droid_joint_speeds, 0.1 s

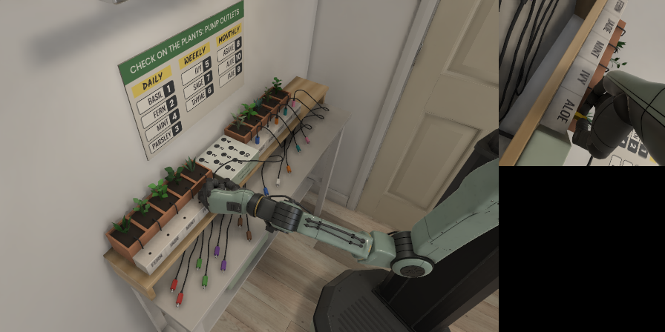R joints 44 8 103 -38 -31 -47, 466 -540 156, -17 -97 -14, 98 -18 6, 0, tips 21 42 129, 25 67 132, 8 54 76, -14 52 67. Torso joints 580. Base. Camera 733 48 884, -39 -57 -72, -83 56 0

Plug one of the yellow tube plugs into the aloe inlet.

[0.00, 0.00, 0.08, 0.08, -0.07, -0.10, 1.00, -0.032, -0.090, 0.040, -0.021, 0.091, 0.070, 0.000, 0.000, 0.000, 0.000, 0.000, 0.000, -0.001, 0.000, 0.000, 0.00]
